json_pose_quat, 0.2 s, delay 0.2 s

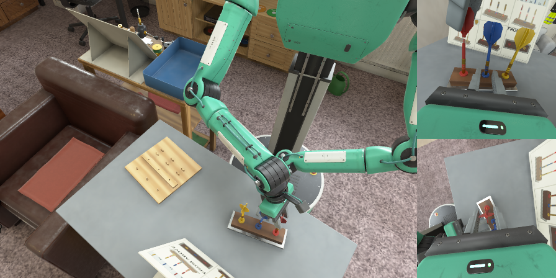R 596 50 155, 9 34 -94, 96 -26 0, 33. L 561 -2 63, 96 -9 -26, -10 -100 0, 26. Base. Camera 992 -23 1012, -55 -23 -80, -39 92 0
{"right": {"position": [0.596, 0.050, 0.155], "rotation": [0.109, -0.782, -0.597, -0.142], "gripper": 0.033}, "left": {"position": [0.561, -0.002, 0.063], "rotation": [0.028, 0.793, -0.039, 0.607], "gripper": 0.026}, "base": [0.000, 0.000, 0.000]}

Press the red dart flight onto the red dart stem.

{"right": {"position": [0.596, 0.051, 0.149], "gripper": 0.024}}
